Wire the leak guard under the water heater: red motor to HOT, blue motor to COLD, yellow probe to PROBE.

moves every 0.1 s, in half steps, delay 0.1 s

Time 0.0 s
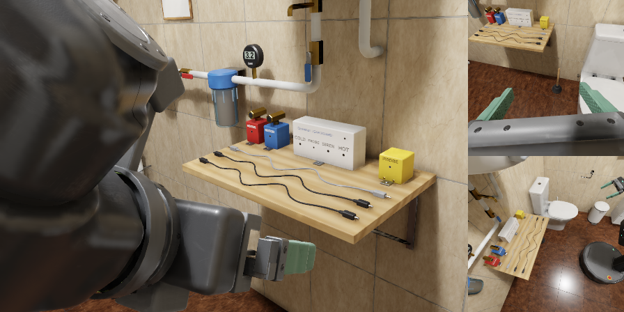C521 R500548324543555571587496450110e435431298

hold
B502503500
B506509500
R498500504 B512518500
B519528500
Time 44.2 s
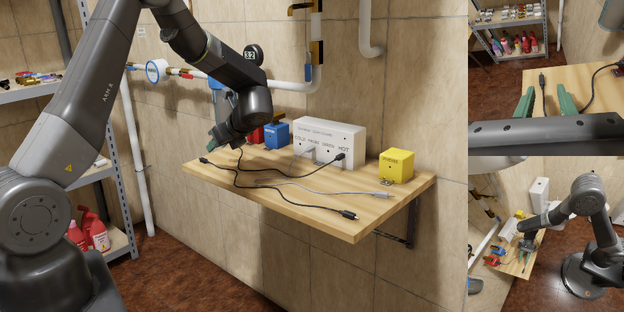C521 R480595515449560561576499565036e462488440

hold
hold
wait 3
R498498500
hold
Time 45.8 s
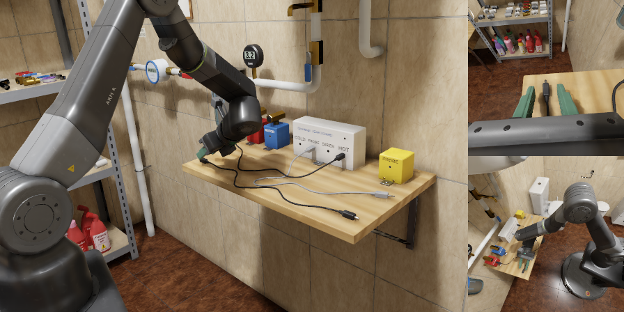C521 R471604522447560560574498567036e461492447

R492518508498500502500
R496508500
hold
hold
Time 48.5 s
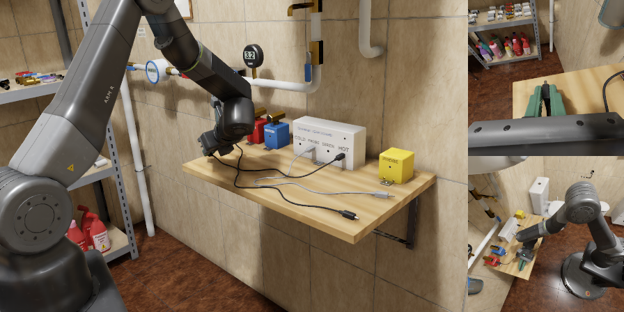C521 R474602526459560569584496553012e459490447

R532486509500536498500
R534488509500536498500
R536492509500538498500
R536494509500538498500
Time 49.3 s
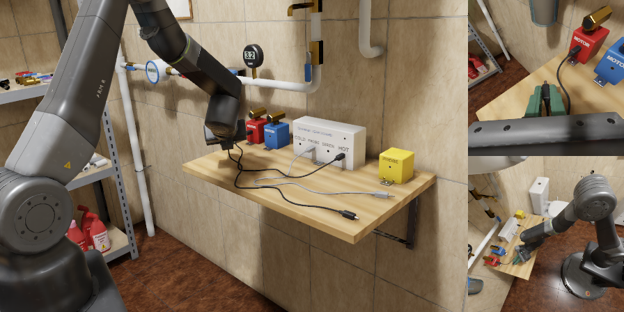C521 R489599530501560580600495503012e454485443

R536498507502536500500
R536496507502536500500
R538496505500536500500
R538496505500536500500
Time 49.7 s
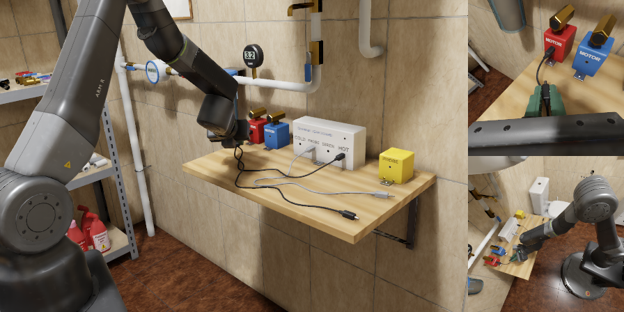C521 R497599532522560577597495476012e453485444

R536496507502536500500
R536496507502536502500
R536496507502536502500
R536496507502536502500
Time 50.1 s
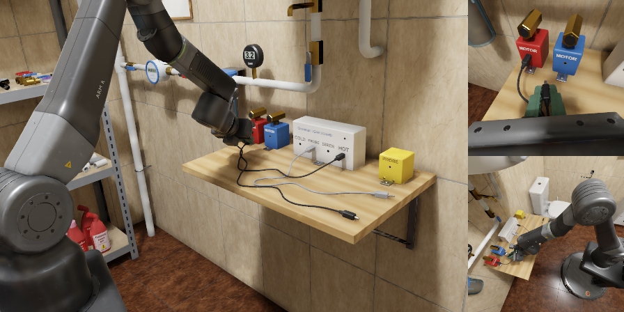C521 R505599534541560569587496451012e452486446

R532498507502534502500
R528498509502530502500
R524496508502524500500
R520498508502518500500
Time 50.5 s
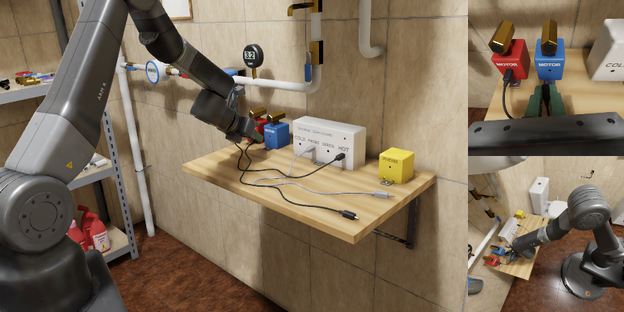C521 R512599536555560558573499431012e452489450

R512498506
hold
hold
R498496498
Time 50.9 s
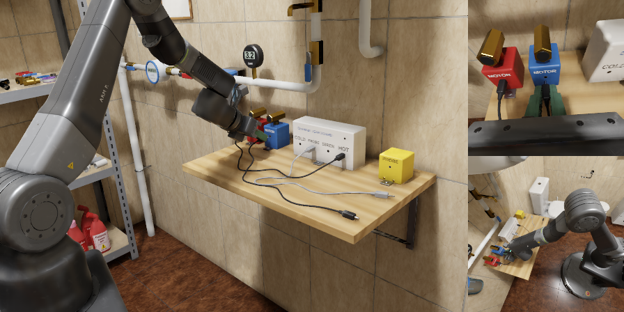C521 R515599537560560554567499426012e452491452

hold
R502498500
R506498502
R508498504
R508498504
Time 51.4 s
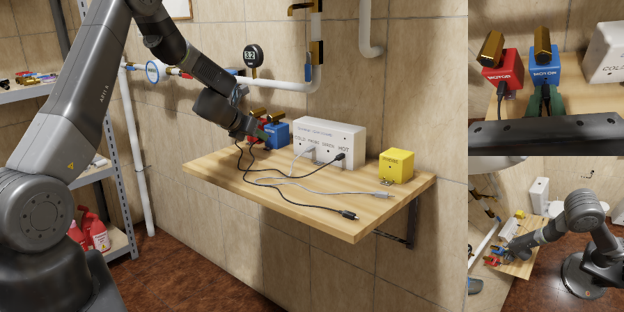C521 R516599538560560554567499426012e453491452

R506498504
R506498504
R508496506502500500500
R510496508
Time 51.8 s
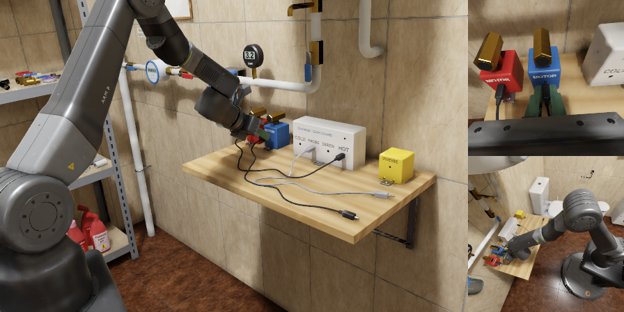C521 R517599539560560553567499426012e454492453

R510496508
R512496510
R514496512
R514496512
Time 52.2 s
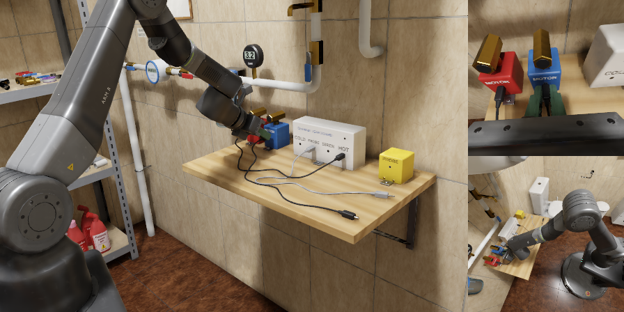C521 R518599540560560553567499426012e455493453

R510496510
hold
hold
R506496506
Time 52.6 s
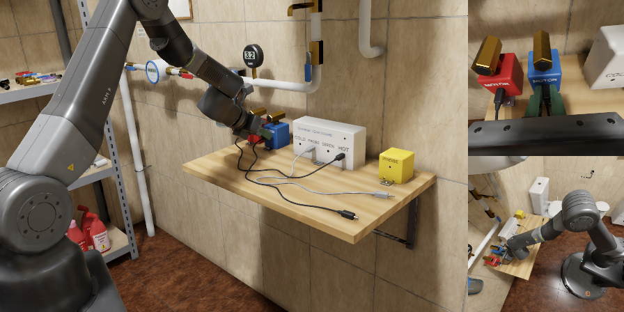C521 R519599540560560553567499426012e455493453

R502496502
R500496500
R498496498
hold
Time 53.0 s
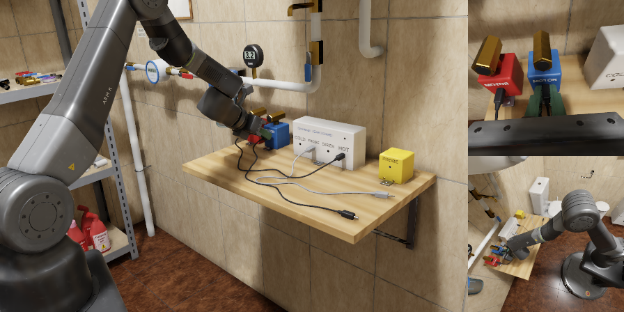C521 R519599540560560553567500426012e455493453

hold
R500496498500500500524
hold
hold
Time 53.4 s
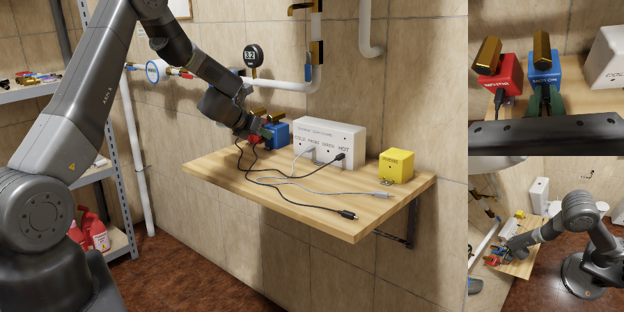C521 R519599540560560553567499426012e455493453

hold
hold
R498498498
hold
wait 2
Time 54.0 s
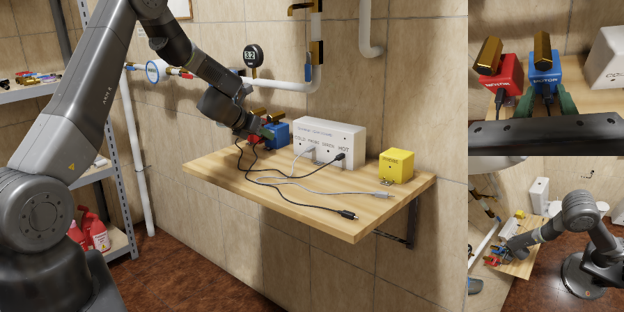C521 R518599540560560553567500426036e455493453

R490482482500504500500
R481466462500508502500
R487466436500518504500
R504480418498530506500
R518492412498536508500
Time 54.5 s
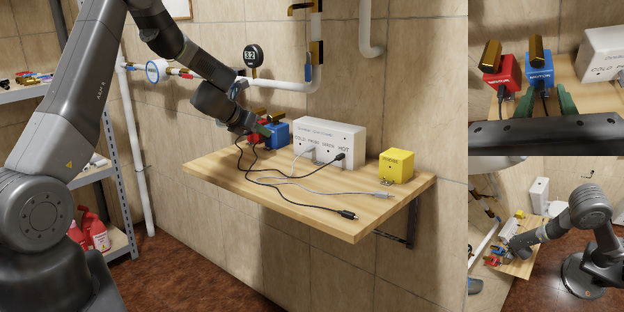C521 R516594533562561549562501421036e451487448

R526498414498536508500
R528502415496536506500
R526502414496536504500
R526502416498536504500
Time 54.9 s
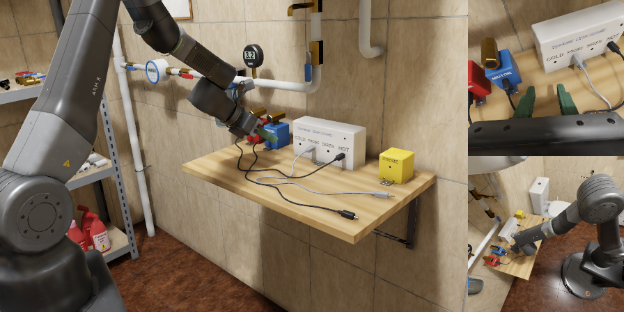C521 R521593515570565531539501408036e450483443

R526502418498536502500
R526502418498536502500
R524502418498536502500
R524500420498536500500
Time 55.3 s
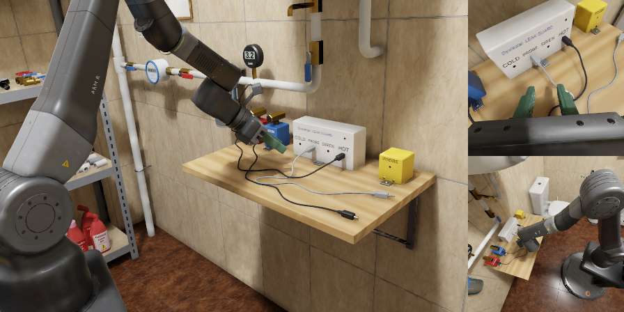C521 R526594498574567511514501401036e452482439

R524500420498536500500
R522500420498536498500
R522502420498536498500
R521502424496536498500
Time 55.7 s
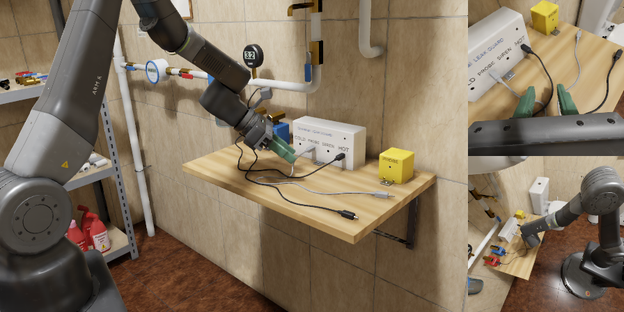C521 R532595481574567491487500401036e455482437

R521500424498536498500
R519500424498536496500
R519500424498536496500
R519500426496536496500
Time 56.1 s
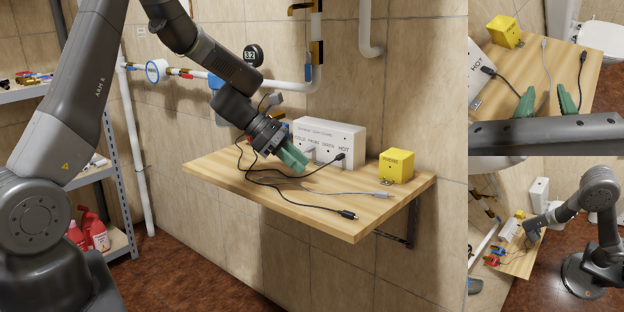C521 R536595464570565471462499408036e459483435

R517500428496536494500
R515500432498534494500
R513500440498530494500
R511498452498524496500
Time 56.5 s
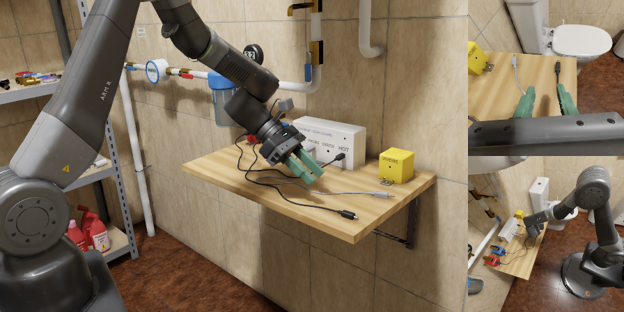C521 R540596450562562452439499421036e464485433

R509498464498518496500
R504498480
hold
hold
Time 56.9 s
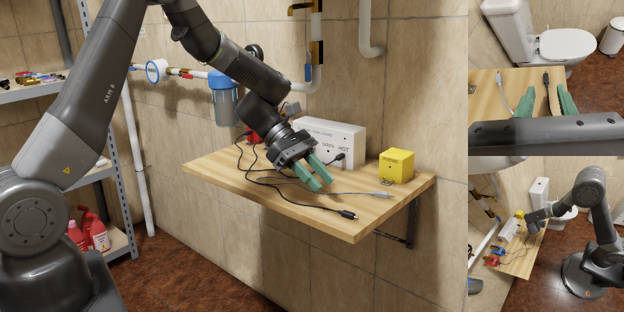C521 R542596442557560444429500429036e468487432

hold
R498500498
R504504492
R516512482
R526520475500498498500
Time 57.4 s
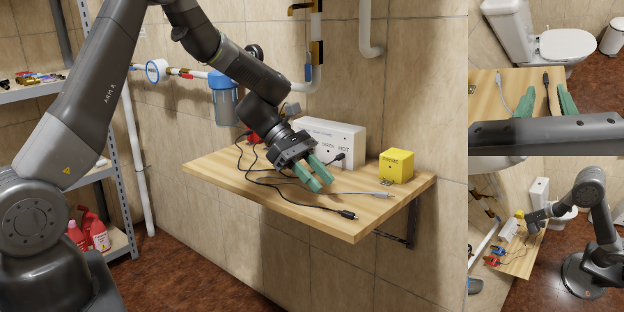C521 R543596441557560444429500429036e468487432

R531526467
R531530467502498498500
R531536469502498500500
R522534476
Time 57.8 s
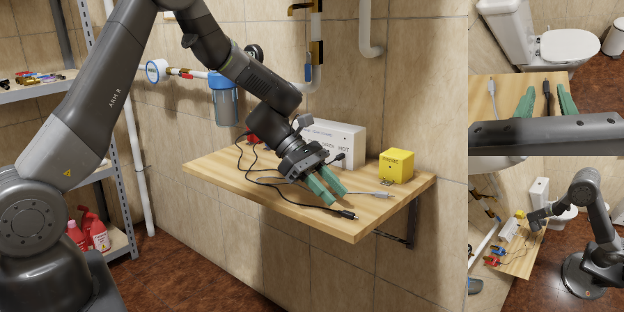C521 R549602435558560444430501429036e473490431

R512524486498500502500
R504512494
hold
hold
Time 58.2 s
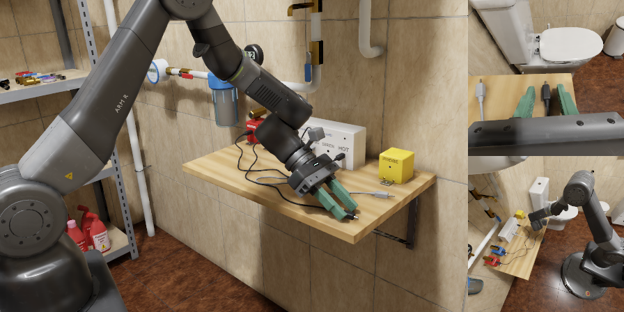C521 R553607432557560444430500428036e478494431

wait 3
R498500500
hold
hold
R498498500
hold
R498498500500500500464
hold
hold
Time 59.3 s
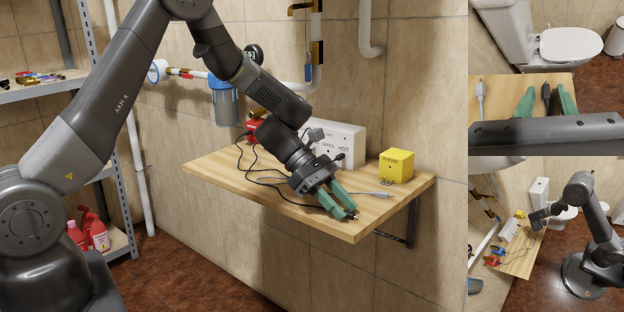C521 R552608432557560444430500428036e478494431

hold
hold
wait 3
R496480514502492498500
R491462532502482498500
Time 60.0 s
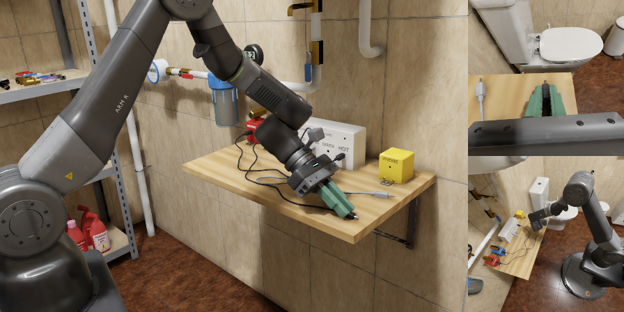C521 R552608432557560444430500428012e478494431

R489454548502474500500
R487458554502466502500
R487462562500462502500
R485470564500462502500
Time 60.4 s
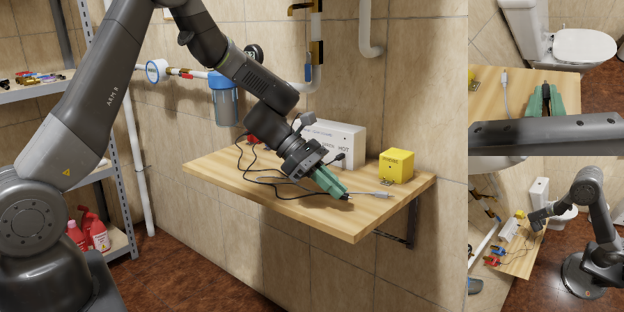C521 R551599441566561456444501417012e470487430

R483480568498462502500
R481486568498462502500
R481488570496462502500
R483490570496462502500
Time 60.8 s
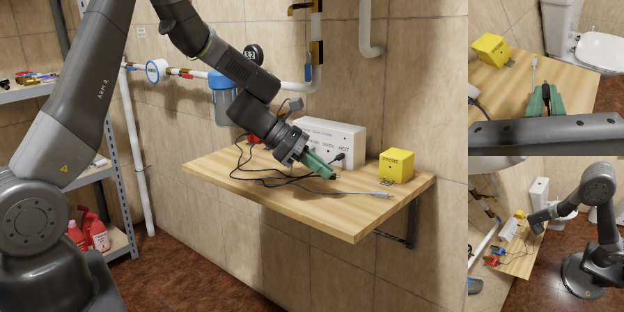C521 R547595456575561476470499405012e463482430

R481490572496460500500
R481492572498460500500
R479494574496462500500
R479498572496462500500
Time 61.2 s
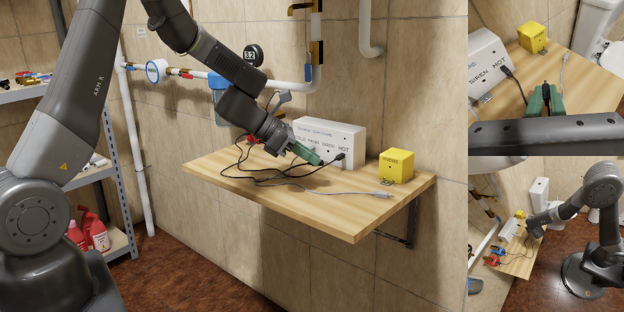C521 R543593471579561496498496400012e459481432

R477502574496462500500
R479504572494462498500
R479504574494462498500
R477506574496462498500
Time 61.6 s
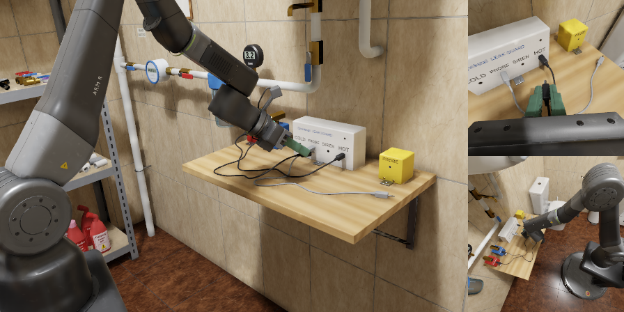C521 R539593487578561515526491404012e457481435

R477506574496462498500
R477508574496462496500
R483510570496466496500
R489514562496470496500
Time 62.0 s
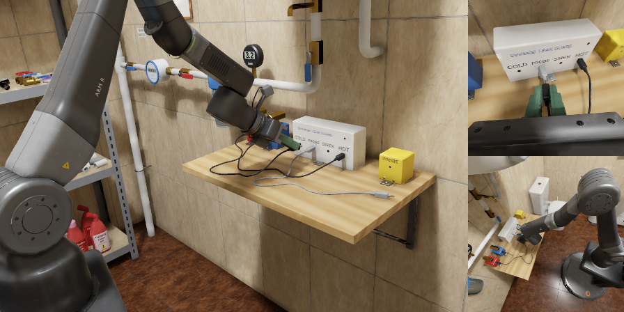C521 R534595504572560534551487415012e456484439

R505514550498476496500
R515514534498484496500
R514508516500492498500
hold
